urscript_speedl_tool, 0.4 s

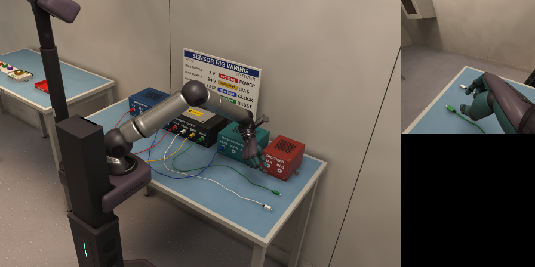R 300 950 1262, 56 79 -25, -41 0 -91, 13, tips 15 27 125, 16 66 126, 6 43 74, -10 41 66, -21 39 59. Base. Camera 1077, 2 53 85, 100 -3 0

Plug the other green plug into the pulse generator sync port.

speedl(in_tool([-0.037, -0.002, 0.108, 0.00, -0.01, 0.00]), a=5)
rq_move(219)
set_thumb([0.000, 0.000, 0.000])
set_index([0.000, 0.000, 0.000])
set_middle([0.000, 0.000, 0.000])
set_ring([0.000, 0.000, 0.000])
set_little([0.000, 0.000, 0.000])
set_base([0.000, -0.001, 0.000])
